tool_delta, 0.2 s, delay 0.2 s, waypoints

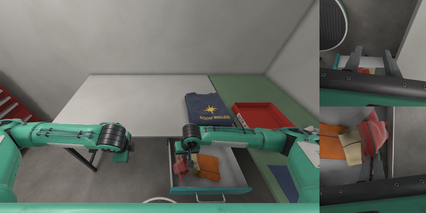R 128 629 255, 0 100 -1, -100 -1 -8, 4. L -145 533 232, 2 98 20, -1 -20 98, 44. Base. Head 0 45. Camera 1470, 0 71 71, 100 0 0

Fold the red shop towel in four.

R500500500499500500502 L500500499500501500500 B500500500 E500500
